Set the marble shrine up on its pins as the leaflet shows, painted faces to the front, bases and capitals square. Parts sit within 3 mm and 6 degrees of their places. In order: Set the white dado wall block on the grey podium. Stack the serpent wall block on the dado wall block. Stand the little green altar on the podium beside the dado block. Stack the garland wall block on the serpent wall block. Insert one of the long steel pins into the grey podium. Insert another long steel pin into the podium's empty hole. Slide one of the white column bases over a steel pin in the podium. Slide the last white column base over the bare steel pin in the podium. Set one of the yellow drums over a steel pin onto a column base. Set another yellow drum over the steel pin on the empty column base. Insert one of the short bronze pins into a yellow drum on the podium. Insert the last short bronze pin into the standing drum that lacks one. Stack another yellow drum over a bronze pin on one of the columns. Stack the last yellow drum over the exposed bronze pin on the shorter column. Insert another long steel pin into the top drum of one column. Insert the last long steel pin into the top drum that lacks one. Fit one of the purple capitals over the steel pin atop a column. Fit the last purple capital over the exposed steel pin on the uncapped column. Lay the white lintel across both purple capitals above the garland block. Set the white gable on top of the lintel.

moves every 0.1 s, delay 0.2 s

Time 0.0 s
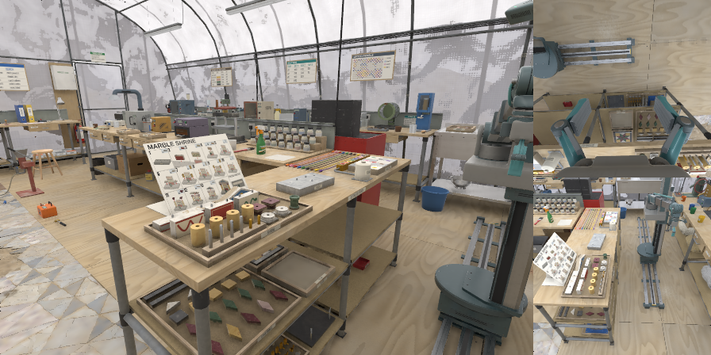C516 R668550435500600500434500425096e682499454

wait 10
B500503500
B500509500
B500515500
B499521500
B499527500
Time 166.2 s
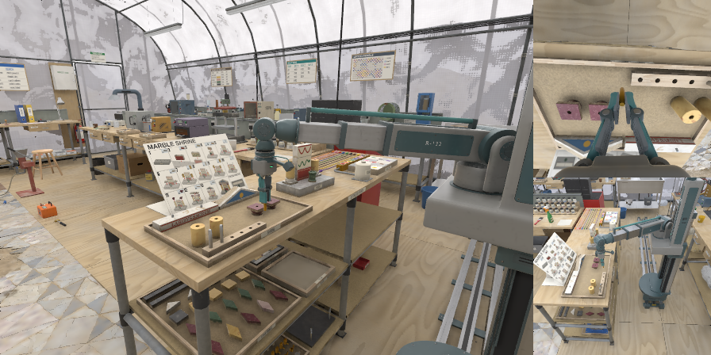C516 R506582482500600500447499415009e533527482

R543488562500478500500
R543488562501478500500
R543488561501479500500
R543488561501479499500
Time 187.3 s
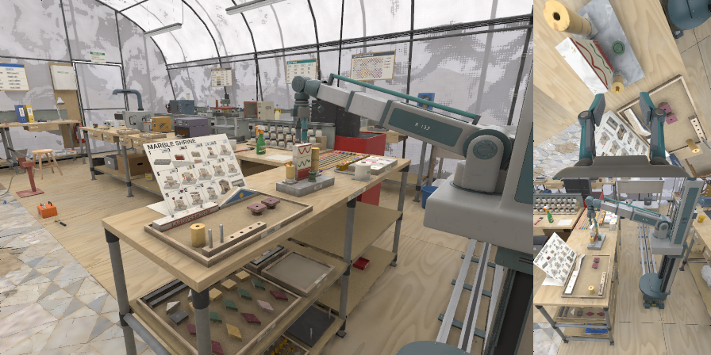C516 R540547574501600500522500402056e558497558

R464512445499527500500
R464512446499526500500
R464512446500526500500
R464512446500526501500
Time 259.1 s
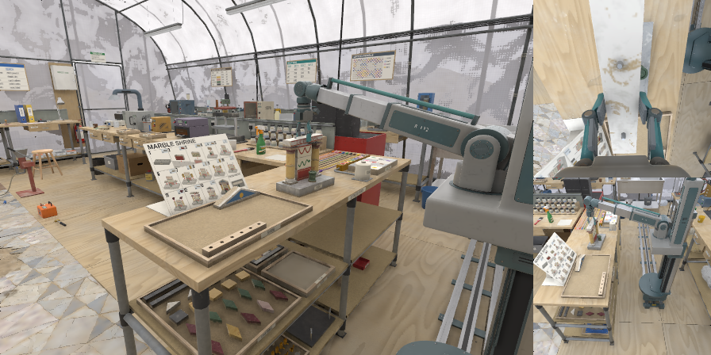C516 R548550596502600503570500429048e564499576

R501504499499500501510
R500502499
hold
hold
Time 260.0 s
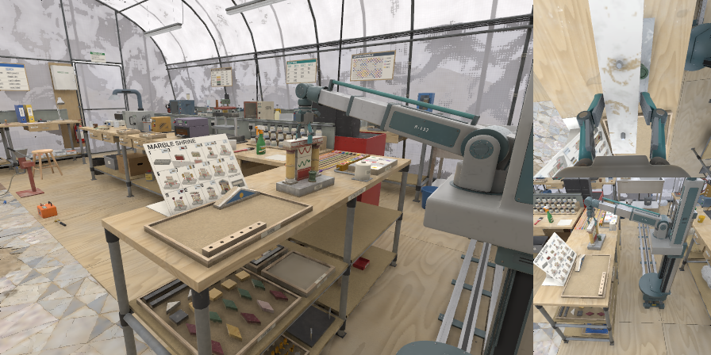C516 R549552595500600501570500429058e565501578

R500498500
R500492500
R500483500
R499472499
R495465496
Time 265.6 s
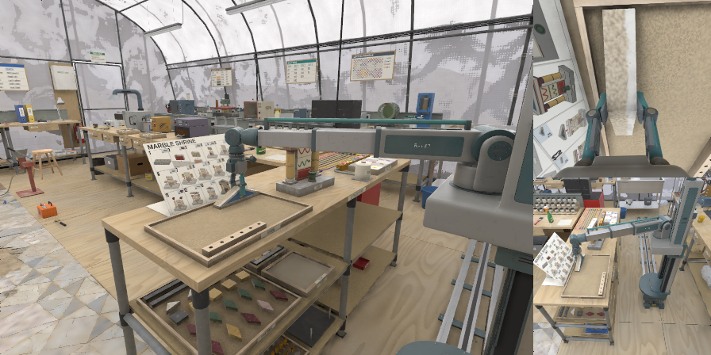C516 R474595537500600500577500436040e498537528

R528445540
R534449548500502500500
R537453551500502500500
R538456553
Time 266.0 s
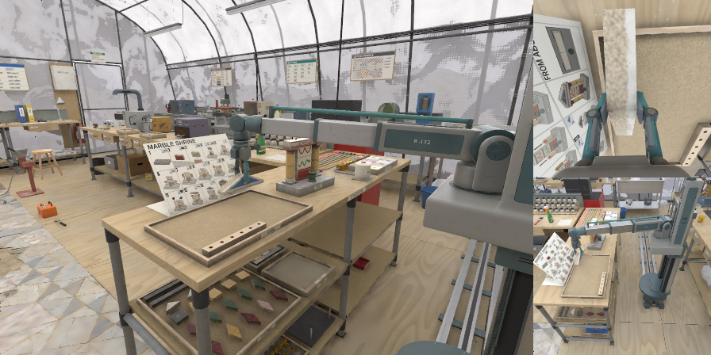C516 R479582544500600500576500435040e503526535

R538458554500502500500
R539458554500502500500
R539458554500503500500
R540458553
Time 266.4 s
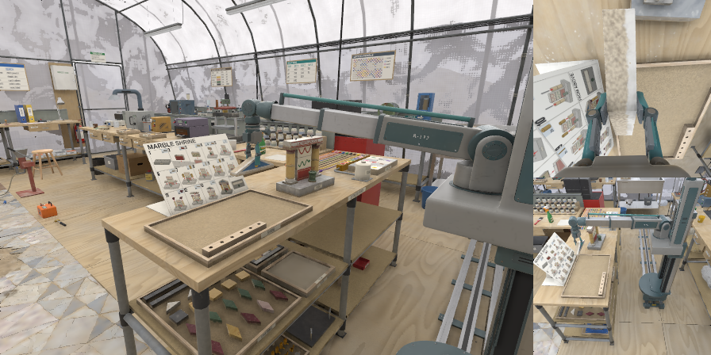C516 R491568561500600500575500434040e513514550

R541458552501502500500
R543457550501502499500
R545457548501502499500
R548457544
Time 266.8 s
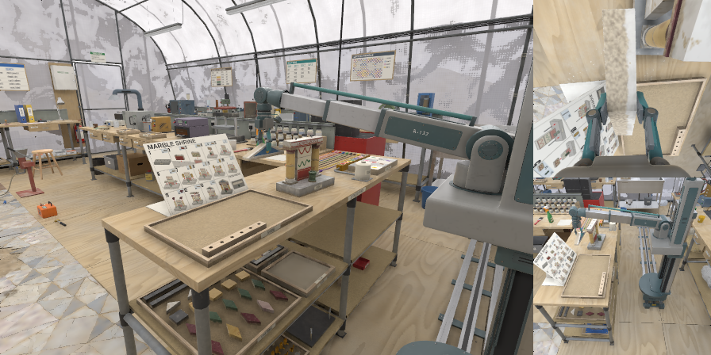C516 R504554580500600500573500432040e526501568

R551458540500502500500
R555459531500502500500
R559461522500503500500
R562464507
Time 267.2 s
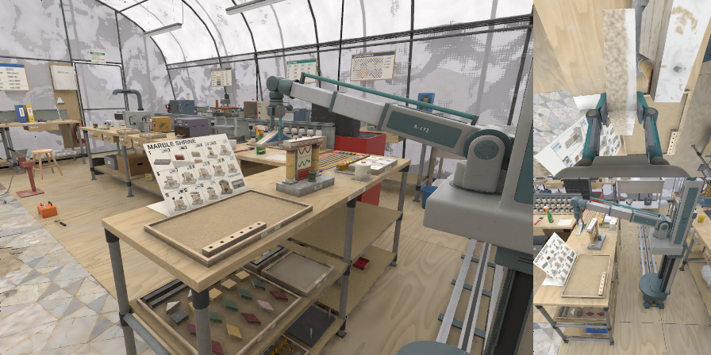C516 R519542595500600500572500431040e540490580

R563470496
R556479490
R546490490
R529500493
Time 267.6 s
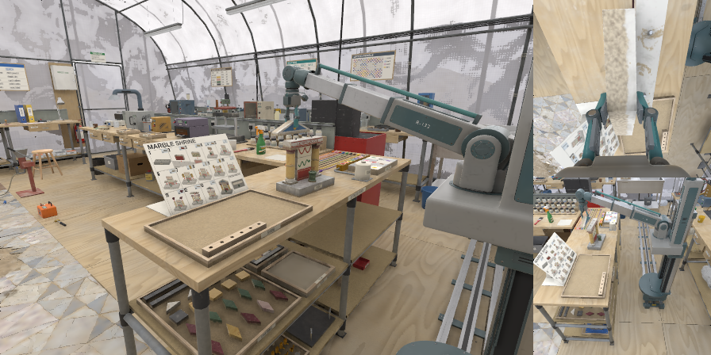C516 R536532598500600500571500429040e553483581

R516508496
R506510498
R502509499
hold
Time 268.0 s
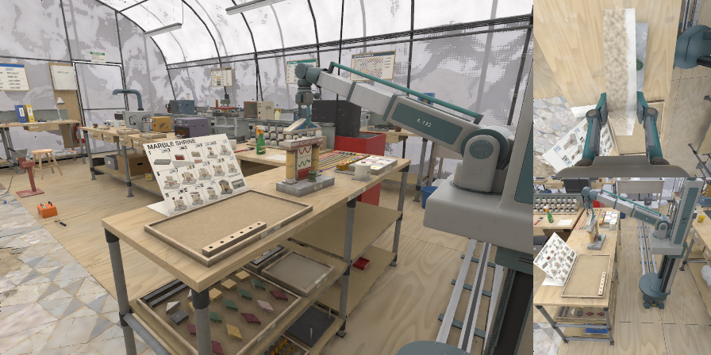C516 R548531596500600500570500429040e564483578

R500501500
hold
hold
hold
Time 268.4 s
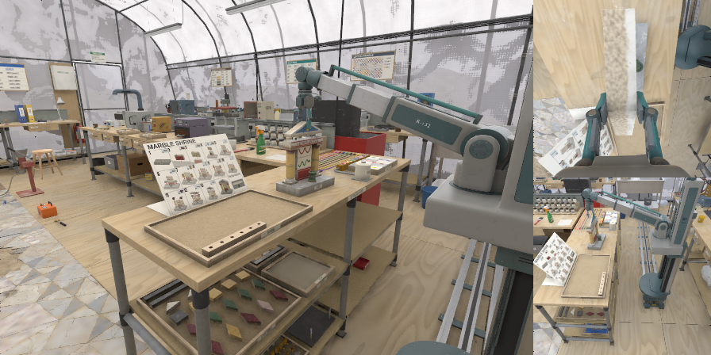C516 R548535595501600500570500429040e565486578

hold
hold
R501496499
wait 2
R501497499
R501500499
R501502500
R501504500
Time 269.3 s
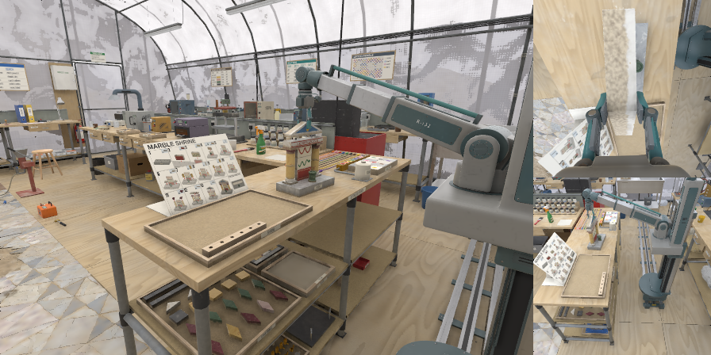C516 R548535595501600500570500429040e565486578

R500505500
R500505500
R500505499
R500503499
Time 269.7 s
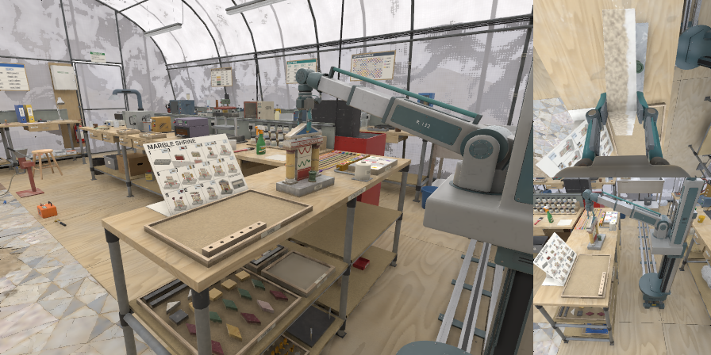C516 R549537596501600500570500429040e565488578

R501501499
R501500500
R501502500500500500510
hold
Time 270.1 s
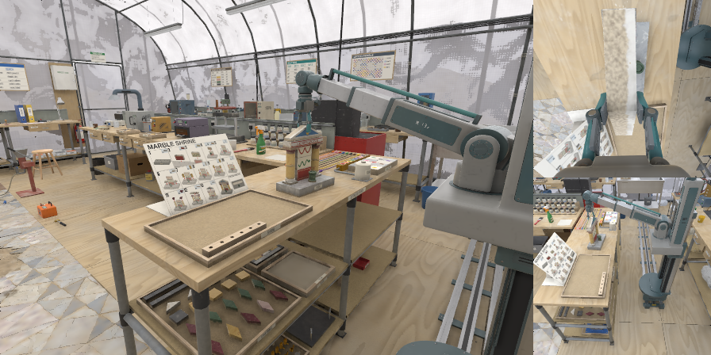C516 R548539595500600500570500429040e565489578

hold
hold
hold
hold
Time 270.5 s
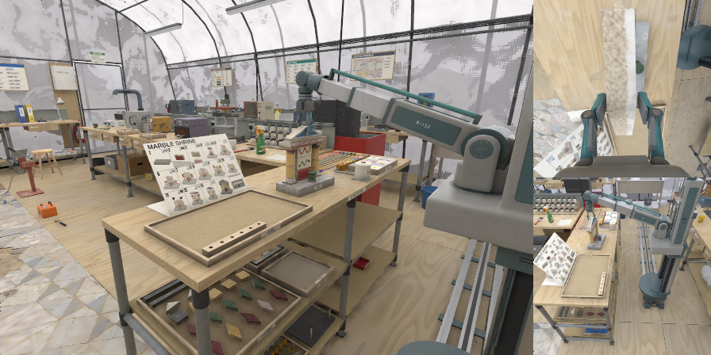C516 R549539596500600500570500429050e565490578

R500491499
R500482500
R500470500
R499463499
R494466493
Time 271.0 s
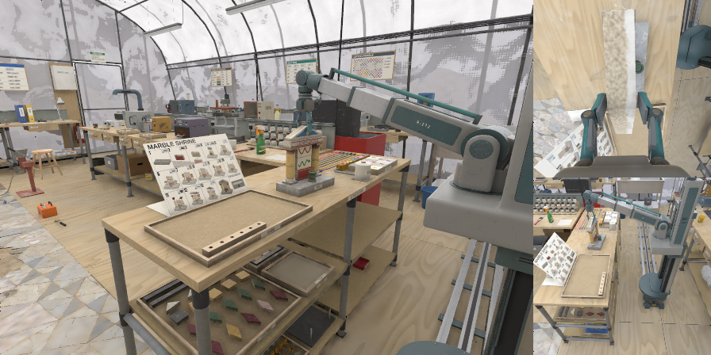C516 R549536595500600500570500429050e565486578

R487473484500500500540
R476483470500500500540
R466490458500500500540
R459495448500500500540
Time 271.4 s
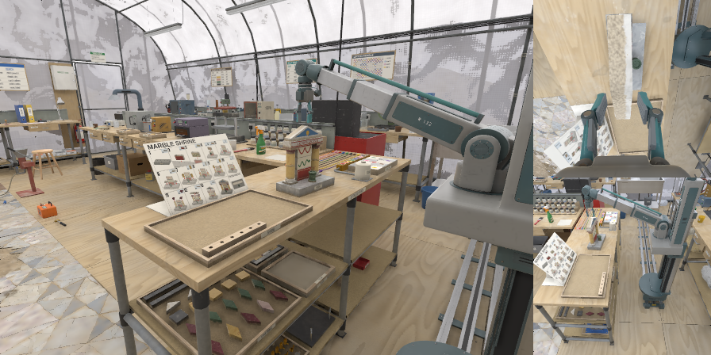C516 R547527594500600500571500429050e563479577

R456497445
R457498445
R460498449
R468498460
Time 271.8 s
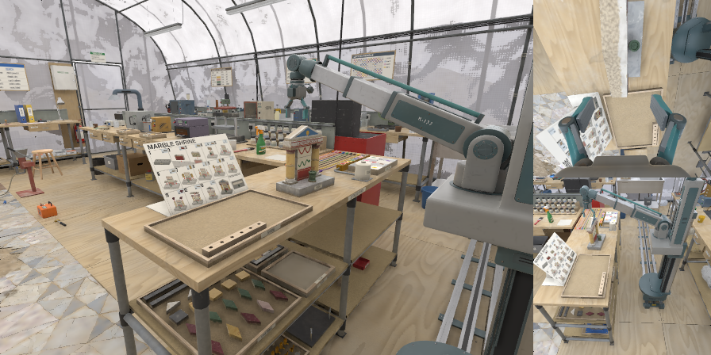C516 R536524579501600501570500429091e553477564

R477499471
R487499484
R493500492
hold
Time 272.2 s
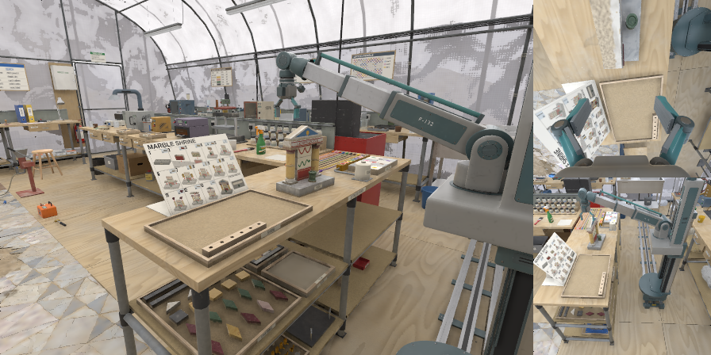C516 R525524565501600501570500429096e544476552

hold
hold
hold
hold
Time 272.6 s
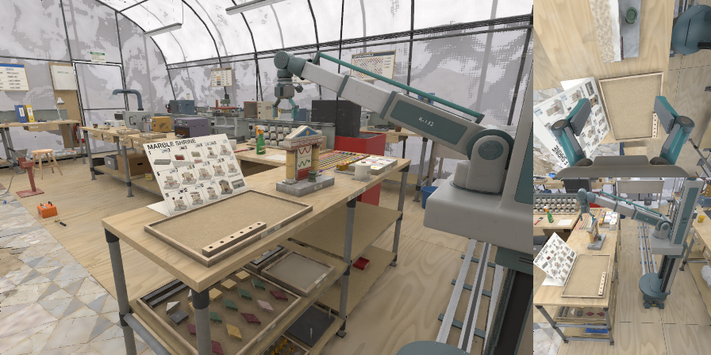C516 R523524563500600500570500429096e542476550

hold
R500500501
hold
hold
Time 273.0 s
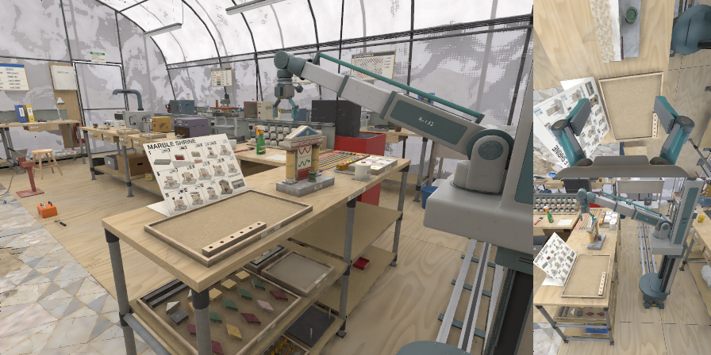C516 R523524563500600500570500429096e542476550

hold
hold
hold
hold
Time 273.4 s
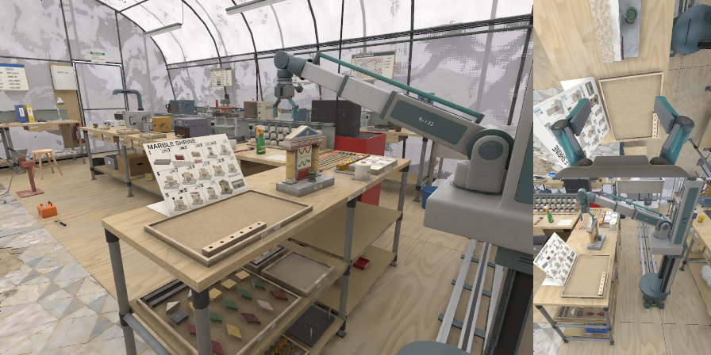C516 R523524563500600500570500429096e542476550

done
